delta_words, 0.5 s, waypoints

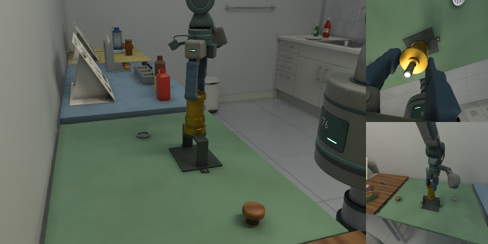R 45 245 874, 0 100 0, 34 0 94, 57. Base. Camera 443, 0 36 93, 100 0 0

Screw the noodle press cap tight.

R right 19 near 23 cw 62 close 10 B500500500
